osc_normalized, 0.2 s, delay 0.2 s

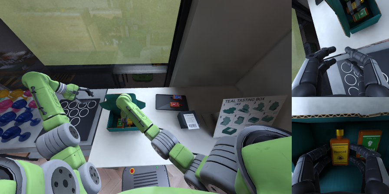R 450 79 781, 0 0 -100, 8 100 0, 46, tips 19 -32 146, 18 31 146, -18 31 146, -18 -32 146. L 555 326 971, 22 -48 -85, -81 39 -43, 22, tips 19 19 147, 18 -19 147, -18 -19 147, -18 19 146. Base. Head -7 52. Camera 108 -7 1492, 61 -7 -79, -12 -99 0

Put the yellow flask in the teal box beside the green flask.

[0.000, 0.000, 0.000, 0.000, 0.000, 0.000, 0.01, 0.000, -0.024, 0.000, 0.000, 0.035, 0.000, 0.000, 0.032, 0.000, 0.000, -0.017, 0.000, 0.000, 0.000, 0.000, 0.000, 0.000, 0.000, 0.65, 0.000, 0.000, 0.000, 0.000, 0.000, 0.000, 0.000, 0.000, 0.000, 0.000, 0.000, 0.000, 0.000, 0.000, 0.000, 0.000, 0.000]
